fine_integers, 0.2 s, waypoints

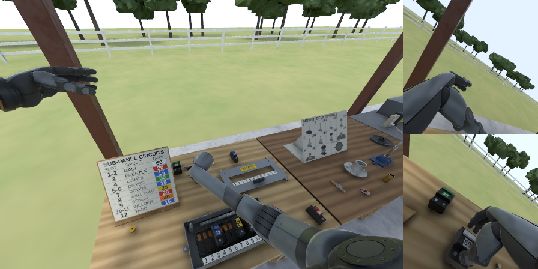R 670 -171 66, -1 0 -100, 99 -12 -1, 52, tips 17 12 124, 27 82 125, 6 80 124, -13 40 67. L 587 138 640, 19 -94 -27, -98 -18 -5, 96, tips 17 13 122, 29 -106 123, 6 -107 125, -18 -107 121. Base. Camera 133 -25 766, 76 -24 -61, -30 -95 0
67000,-17122,6573,-23489,-20792,53,5246,1689,1175,12366,2672,8171,12497,560,7970,12438,-1310,4013,6658,58721,13753,63996,15439,-13370,12222,9600,1684,1265,12195,2906,-10595,12350,560,-10687,12460,-1799,-10703,12099,0,0,0

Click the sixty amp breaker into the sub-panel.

66939,-17196,5834,-23528,-20658,-78,4440,1688,1578,12367,2671,7665,12497,560,7466,12438,-1314,4002,6654,58683,13695,64037,15438,-13373,12220,9600,1684,1261,12196,2905,-10594,12350,560,-10686,12460,-1799,-10704,12098,-8,0,-1
